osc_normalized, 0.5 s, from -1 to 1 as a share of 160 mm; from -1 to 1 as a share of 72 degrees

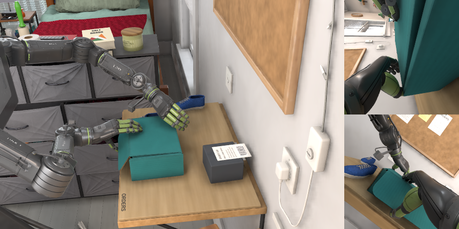R 480 35 72, 68 17 -72, 69 18 70, 96, tips 16 -10 122, 21 107 124, 4 108 125, -12 107 122, -28 104 102. L 681 79 90, 76 -10 -64, 0 99 -15, 53, tips 18 -13 124, 20 -81 125, 4 -81 125, -12 -81 122, -27 -84 109. Base. Camera 569 -1110 836, 6 86 -51, 100 -9 -4

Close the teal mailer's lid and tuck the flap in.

[-0.003, 0.000, 0.001, 0.000, 0.000, 0.000, -0.84, -0.006, 0.002, 0.005, 0.000, 0.000, 0.000, 0.001, -0.010, 0.004, 0.000, 0.000, 0.000, 0.000, 0.000, 0.000, -0.002, 0.000, 0.002, 0.000, 0.000, 0.000, -0.14, -0.017, 0.004, 0.004, 0.000, 0.000, 0.000, 0.000, 0.000, 0.000, 0.000, 0.000, 0.000, 0.000, 0.000, 0.000, 0.000, 0.000, 0.000]
